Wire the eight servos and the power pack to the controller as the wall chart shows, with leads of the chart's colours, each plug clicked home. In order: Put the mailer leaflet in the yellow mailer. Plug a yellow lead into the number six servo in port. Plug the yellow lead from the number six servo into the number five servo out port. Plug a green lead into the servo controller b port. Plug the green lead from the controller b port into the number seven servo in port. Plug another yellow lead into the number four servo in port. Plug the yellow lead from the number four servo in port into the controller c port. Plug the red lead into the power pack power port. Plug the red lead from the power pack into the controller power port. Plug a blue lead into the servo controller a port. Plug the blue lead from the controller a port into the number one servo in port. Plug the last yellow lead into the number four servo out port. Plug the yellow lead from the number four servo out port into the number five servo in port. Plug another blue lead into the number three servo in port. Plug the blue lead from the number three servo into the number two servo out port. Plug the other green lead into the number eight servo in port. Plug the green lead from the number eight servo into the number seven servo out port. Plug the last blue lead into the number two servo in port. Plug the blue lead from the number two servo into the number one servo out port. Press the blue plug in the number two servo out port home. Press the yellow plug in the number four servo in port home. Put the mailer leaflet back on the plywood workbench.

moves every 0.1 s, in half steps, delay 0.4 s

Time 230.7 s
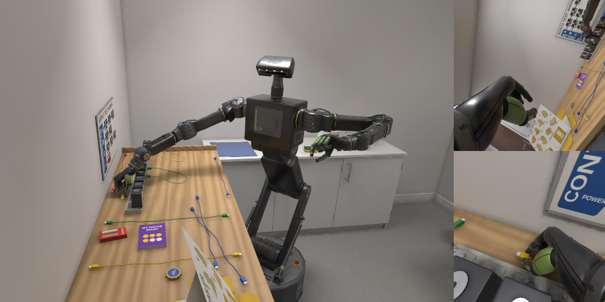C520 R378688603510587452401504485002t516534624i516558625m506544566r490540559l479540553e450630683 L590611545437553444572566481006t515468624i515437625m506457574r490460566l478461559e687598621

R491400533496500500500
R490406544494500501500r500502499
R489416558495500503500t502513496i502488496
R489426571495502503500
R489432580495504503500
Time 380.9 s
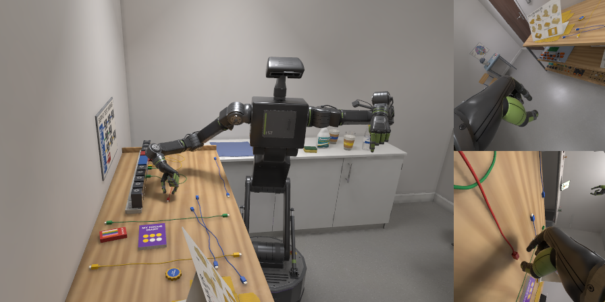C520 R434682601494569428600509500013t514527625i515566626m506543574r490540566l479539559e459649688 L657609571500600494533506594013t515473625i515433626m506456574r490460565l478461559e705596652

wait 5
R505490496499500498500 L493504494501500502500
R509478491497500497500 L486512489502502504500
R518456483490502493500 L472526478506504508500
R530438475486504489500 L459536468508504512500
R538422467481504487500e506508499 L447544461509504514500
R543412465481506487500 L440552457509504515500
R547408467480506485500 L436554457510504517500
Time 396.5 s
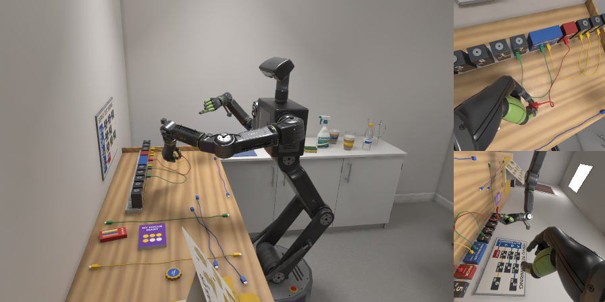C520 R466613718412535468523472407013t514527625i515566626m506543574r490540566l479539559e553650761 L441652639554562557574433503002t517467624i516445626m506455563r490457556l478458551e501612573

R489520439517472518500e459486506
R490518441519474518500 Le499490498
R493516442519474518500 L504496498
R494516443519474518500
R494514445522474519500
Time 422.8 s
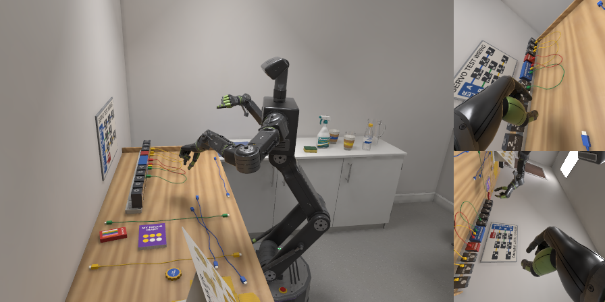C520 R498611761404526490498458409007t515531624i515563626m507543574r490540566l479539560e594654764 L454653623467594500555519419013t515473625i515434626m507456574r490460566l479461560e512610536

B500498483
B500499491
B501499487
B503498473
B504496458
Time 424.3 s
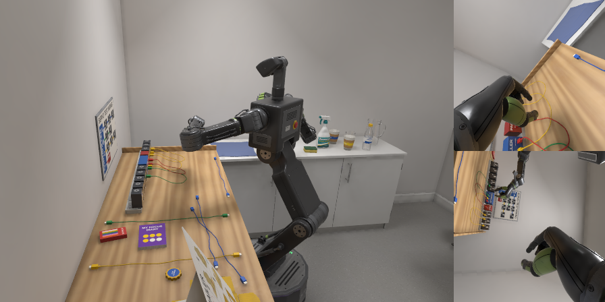C520 R562611793412526540452458423007t515531624i515563626m507543574r490540566l479539560e646654747 L453653697471594517506519402013t515473625i515434626m507456574r490460566l479461560e459610593

B501499487
hold
hold
hold
hold
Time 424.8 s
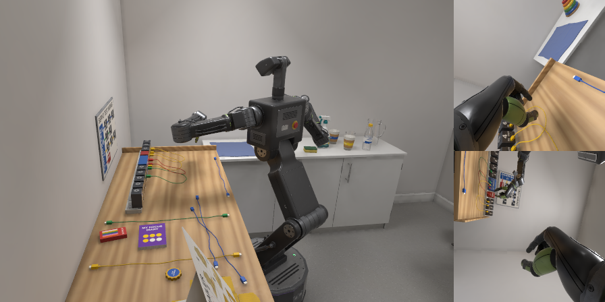C520 R582611796420526553441458431007t515531624i515563626m507543574r490540566l479539560e656654739 L460653718474594521490519402013t515473625i515434626m507456574r490460566l479461560e451610610

L503502503501502502500
L509506505504506505500
L515514508508514507500
L519520513511520510500
L525528517515524513500
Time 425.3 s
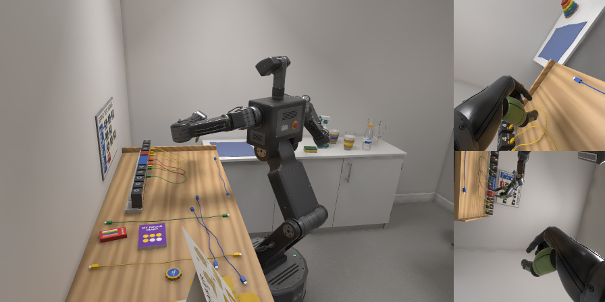C520 R583611796420526554440458432007t515531624i515563626m507543574r490540566l479539560e657654738 L460653718474594521490519402013t515473625i515434626m507456574r490460566l479461560e450610611

L528530518517526514500
L527530516519528513500
L525530515519528513500
L525530511517530512500
L523528507517530512500
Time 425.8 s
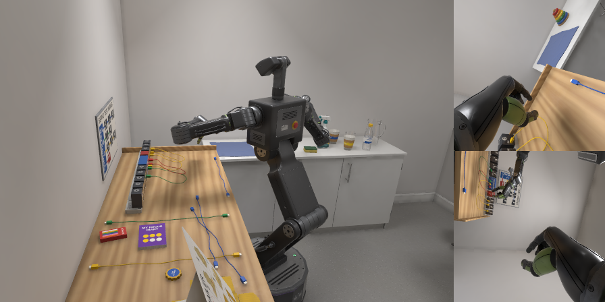C520 R583611796420526554440458432007t515531624i515563626m507543574r490540566l479539560e657654738 L465658723470589535472526408013t515473625i515434626m507456574r490460566l479461560e451614612

L522524505517530512500
L524522504515530513500
L524520504511532515500
L523518502509532515500
L522516501509530515500
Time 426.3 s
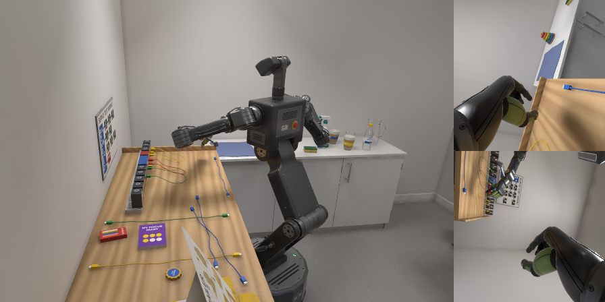C520 R583611796420526554440458432007t515531624i515563626m507543574r490540566l479539560e657654738 L472666727473578556445535424013t515473625i515434626m507456574r490460566l479461560e452618612

L526514499507530515500
L527510501503532516500
L527508501500532520500
L526508499498530521500
L525508497498528521500
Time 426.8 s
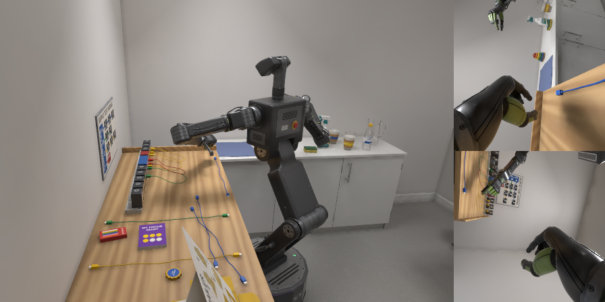C520 R583611796420526554440458432007t515531624i515563626m507543574r490540566l479539560e657654738 L479671728481569570422532447013t515473625i515434626m507456574r490460566l479461560e448612618

L523510498498528521500
L522518501498526519500
L516528501496520515500
L510536502496514511500
L505532502499508507500
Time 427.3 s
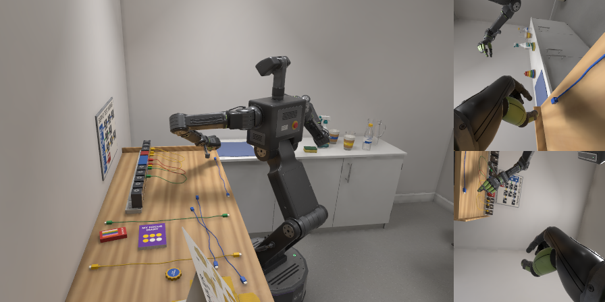C520 R583611796420526554440458432007t515531624i515563626m507543574r490540566l479539560e657654738 L486673729489565575406516472013t515473625i515434626m507456574r490460566l479461560e445602630

L503526501
L500514500
hold
hold
hold
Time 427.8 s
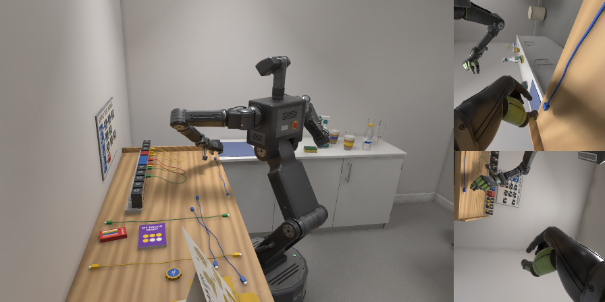C520 R583611796420526554440458432007t515531624i515563626m507543574r490540566l479539560e657654738 L489681730492566575401505485013t515473625i515434626m507456574r490460566l479461560e445603638

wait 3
L500500500
L497504503
L496508506
L495512509
L495516509
L496520506
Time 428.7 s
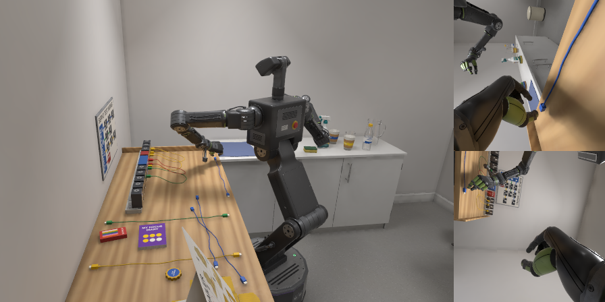C520 R583611796420526554440458432007t515531624i515563626m507543574r490540566l479539560e657654738 L489683730492566575401505485013t515473625i515434626m507456574r490460566l479461560e445604639

L499518503
L500514500
L499508498
L499506498
hold
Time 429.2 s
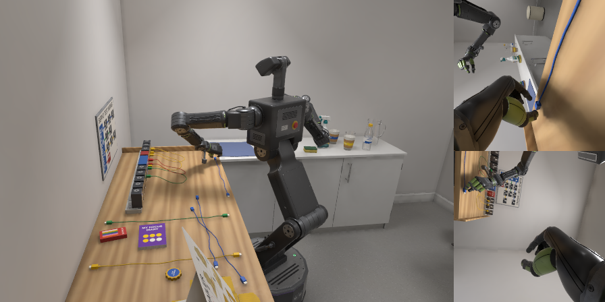C520 R583611796420526554440458432007t515531624i515563626m507543574r490540566l479539560e657654738 L488687733492566575401505485013t515473625i515434626m507456574r490460566l479461560e446607641

hold
Lt500493500i500506500
hold
Lt500493500i500506500
L501498497t501494500i501506500
Lt501494500i501506500
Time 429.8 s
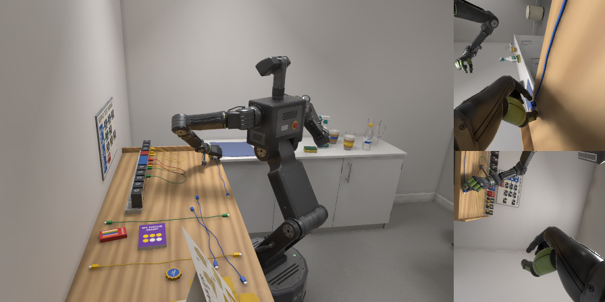C520 R583611796420526554440458432007t515531624i515563626m507543574r490540566l479539560e657654738 L488690733492566575401505485013t515473625i515434626m507456574r490460566l479461560e446609642

Lt501494498i501506498
Lt502485494i503515494m500500498r500500498l500499498
Lt503476490i504523489m500500497r500500497l501500497
Lt503474489i504525488m500500497l501499497
Li503525488m500500497r500500497l501499497
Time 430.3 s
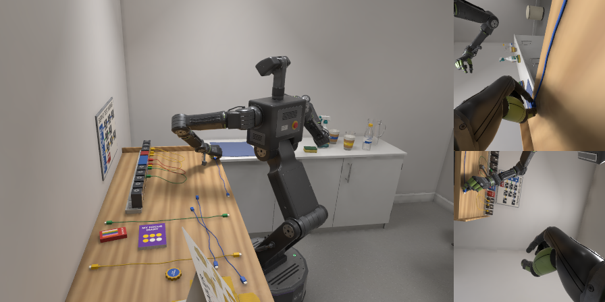C520 R583611796420526554440458432007t515531624i515563626m507543574r490540566l479539560e657654738 L488690733492566575401505485003t515466625i516440627m507456574r490460566l479461560e446609642

Lm500500497r500500497
Lt506475490m500500497l500500498
Lm500500497r500500497l500500498
L499496498
L501488497t506474489i503524489m500500497r500499497l500499498
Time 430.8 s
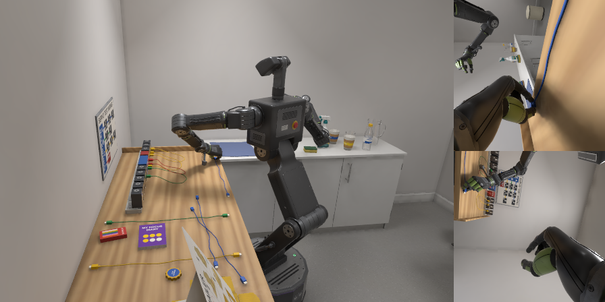C520 R583611796420526554440458432007t515531624i515563626m507543574r490540566l479539560e657654738 L488690733492566575401505485000t513464624i518442625m507456570r490460562l479460556e446609642

L499474494500498500500
L494456487t506474489m500500497r500499498l500499498
L488442479501496497500
L473442466502488495500
L458452451502482495500m500499499r499499499l500499499
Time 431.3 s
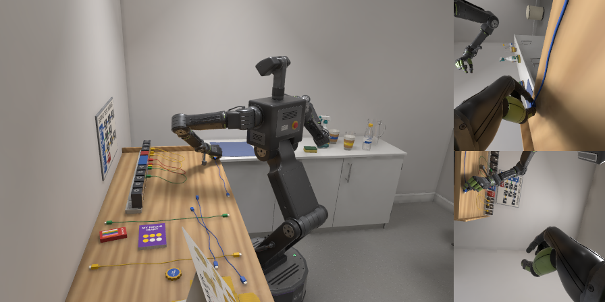C520 R583611796420526554440458432007t515531624i515563626m507543574r490540566l479539560e657654738 L488688733492566575401505485000t514465624i517442625m507456565r490459558l479459553e446608641

L440468437504476494500
L430482429505472491500
L426488426507470490500t507475490r500499499
L424488427507470492500e542516390
L427490428504468494500e548518399
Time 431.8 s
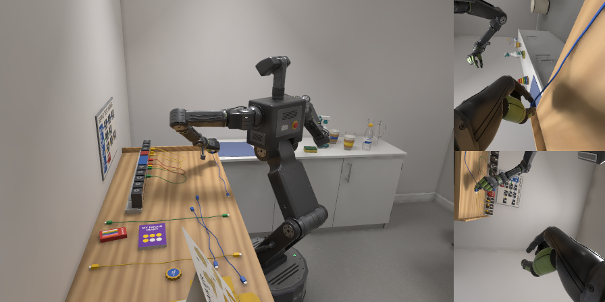C520 R583611796420526554440458432007t515531624i515563626m507543574r490540566l479539560e657654738 L482676726487566574403508477000t514464624i518442626m507456563r490458557l478459551e445599629

L427490428502466495500e550510408
L430488429501466497500
L430486429499464498500
L432486430497462499500
L435488431496462500500
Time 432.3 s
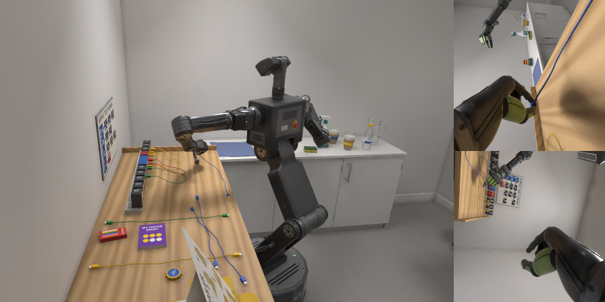C520 R583611796420526554440458432007t515531624i515563626m507543574r490540566l479539560e657654738 L462672706472563572414517452001t516465624i518442626m507455563r490457556l478458551e454602600

L435488435496464500500
L436488439494464501500
L443490447495464503500
L449492456493464503500
L452494463491462504500
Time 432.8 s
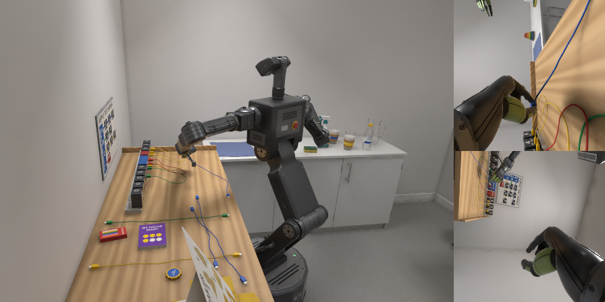C520 R583611796420526554440458432007t515531624i515563626m507543574r490540566l479539560e657654739 L441669685449565556438517424001t516465624i518442626m507455563r490457556l478458551e471601579

L454496468491462504500
L455494470491464504500
L455496470488466503500
L455500470488466503500
L455506475490468502500
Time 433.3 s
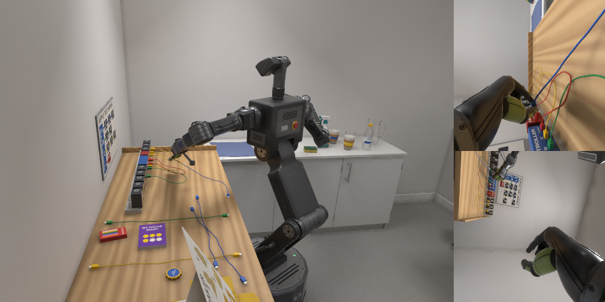C520 R583611796420526554440458432007t515531624i515563626m507543574r490540566l479539560e657654738 L425667671433567532467511406001t516465624i518442626m507455563r490457556l478458551e476599574

L458516480492474502500
L465526486494480501500
L477528493496488502500
L488522497498494501500
L496512500
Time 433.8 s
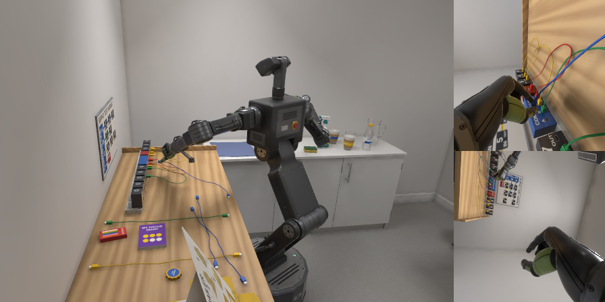C520 R583611796420526554440458432007t515531624i515563626m507543574r490540566l479539560e657654738 L413668662425567504497502400001t516465624i518442626m507455563r490457556l478458551e474599576

hold
hold
L502498499
hold
hold
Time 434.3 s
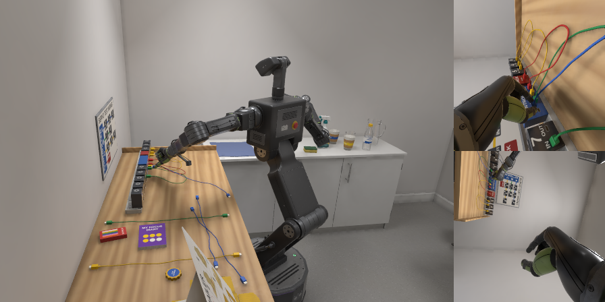C520 R583611796420526554440458432007t515531624i515563626m507543574r490540566l479539560e657654738 L408674660425566496505499400001t516465624i518442626m507455563r490457556l478458551e471601579

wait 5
L499500503
hold
hold
hold
L501500502
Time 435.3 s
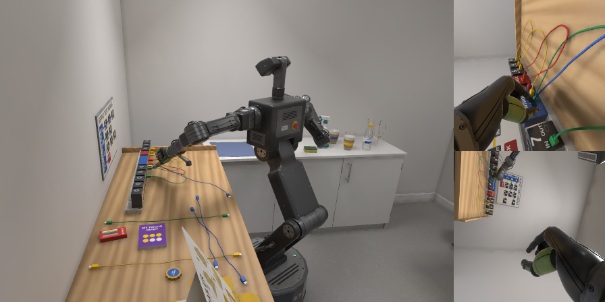C520 R583611796420526554440458432007t515531624i515563626m507543574r490540566l479539560e657654738 L409674660425566496504499400001t516465624i518442626m507455563r490457556l478458551e471601579

L499504503
L496510502
L495514503
L492518502
L492518502
L492514502501500502500
L489510501t505474489
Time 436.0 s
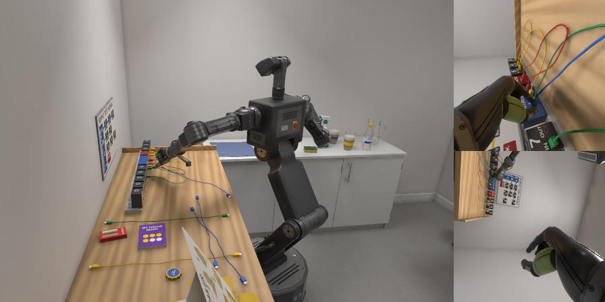C520 R583611796420526554440458432007t515531624i515563626m507543574r490540566l479539560e657654738 L408675660425566496504499400001t516465624i518442626m507455563r490457556l478458551e470601580

L488504499
L491500500
L494498501
L496498500
hold
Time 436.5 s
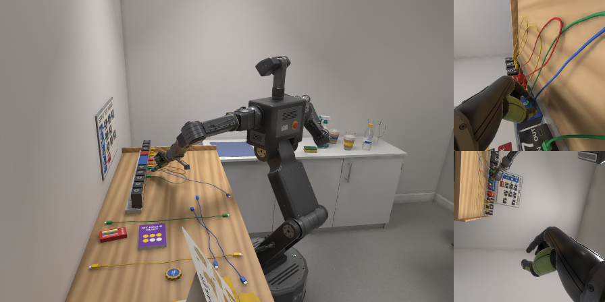C520 R583611796420526554440458432007t515531624i515563626m507543574r490540566l479539560e657654738 L405679661425566496504500400001t517465624i518442626m507455563r490457556l478458551e467602582

hold
hold
hold
hold
hold
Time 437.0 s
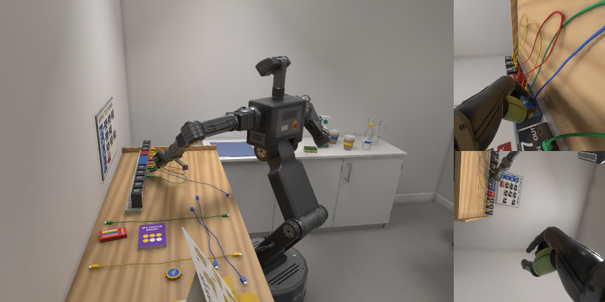C520 R583611796420526554440458432007t515531624i515563626m507543574r490540566l479539560e657654738 L404679660425566496504500400001t518465624i518442625m507455563r490457556l478458551e467602583

hold
L502498499498504501500
L502498499496508502500
L502498499494510501500
L502498499494510501500
hold
L498498501t502474489
hold
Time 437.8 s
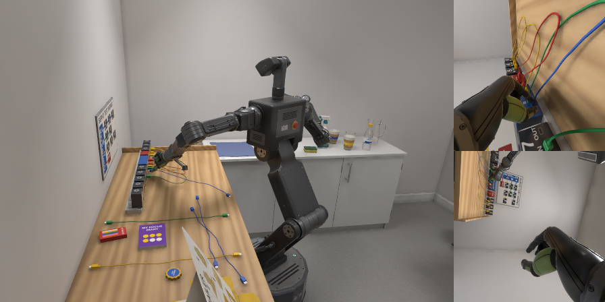C520 R583611796420526554440458432007t515531624i515563626m507543574r490540566l479539560e657654738 L404679660424565498500497400001t518465624i518442625m507455563r490457556l478458551e467602582

hold
hold
hold
hold
hold
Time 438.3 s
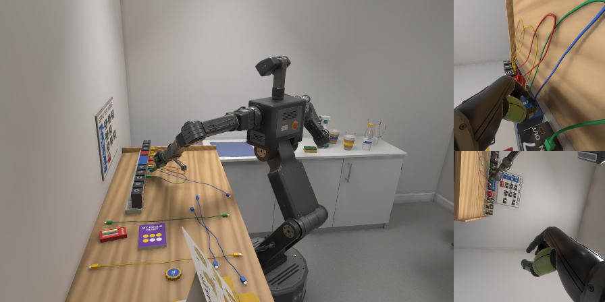C520 R583611796420526554440458432007t515531624i515563626m507543574r490540566l479539560e657654738 L404679660424565499497496400001t517465624i518442626m507455563r490457556l478458551e467601582

hold
L499498498
L497498497
L494498496
L492500497
L490500498
L490500498
L488500497
L485500496
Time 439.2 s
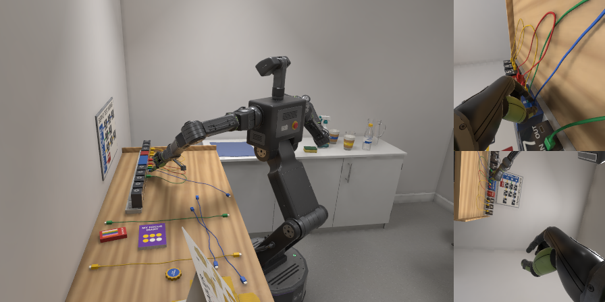C520 R583611796420526554440458432007t515531624i515563626m507543574r490540566l479539560e657654738 L403679660424565499497496400001t517465624i518442626m507455563r490457556l478458551e467601582

L482500495
L481500493
hold
L484500494
hold
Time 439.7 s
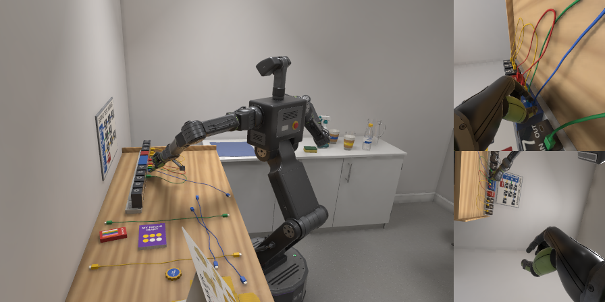C520 R584611796420526554440458432007t515531624i515563626m507543574r490540566l479539560e657654738 L402679659424565500497496400001t518464624i518442626m507455563r490457556l478458551e467601583

hold
L480502496503494503500
L477500498506490504500
L472498497
L474500497t501475490
L478502495498500501500
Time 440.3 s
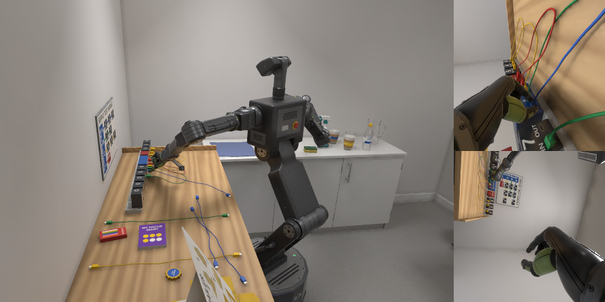C520 R584611796420526554440458432007t515531624i515563626m507543574r490540566l479539560e657654738 L401679659424566500497496400001t518464624i518442626m507455563r490457556l478458551e466602583

L480502496496502502500t498477490i503526488
L490500498
L497500499496500502500
L502500499
L504498500497502499500
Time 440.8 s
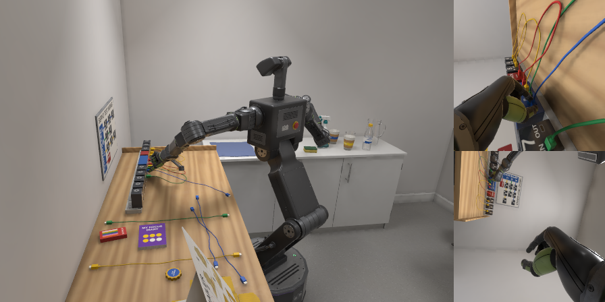C520 R584611796420526554440458432007t515531624i515563626m507543574r490540566l479539560e657654738 L400679660424565500499499400000t520464624i518441626m507455563r490457556l478458551e466602584

L504498500
hold
L499496498
L495496498
L495498498t499476490
